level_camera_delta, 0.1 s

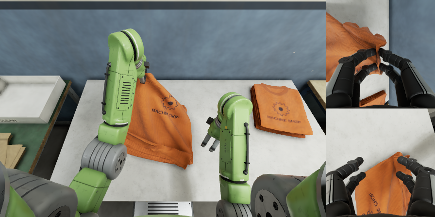R 215 632 246, 0 100 -1, -57 0 -82, 69, tips 19 -43 147, 18 43 146, -18 43 146, -18 -43 146. L -97 461 474, 0 86 51, 9 -51 86, 0, tips 19 0 146, 18 -16 145, -18 -13 146, -18 2 147. Base. Head 0 57. Camera 818, 0 84 54, 100 0 0

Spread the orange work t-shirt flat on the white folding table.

R500500500500500500501t500500500i500500500m500501500r500500500 L502450503515509504500t500470477i500543472m500543470r500458464 B500500500
